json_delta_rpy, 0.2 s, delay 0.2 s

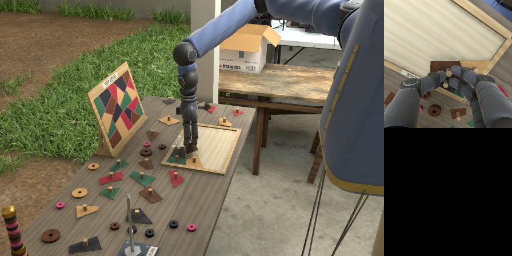R 627 -389 69, -1 0 -100, -34 94 1, 7, tips 0 -16 176, 15 15 178, -15 13 177. Base. Camera 357 1131 966, 15 -87 -48, -99 -17 0

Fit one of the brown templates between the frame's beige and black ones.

{"arm": {"position": {"x": 0.1, "y": -0.4, "z": -0.9}, "rotation": {"roll": 0.2, "pitch": 0.3, "yaw": -0.1}, "grip": 0.03}}
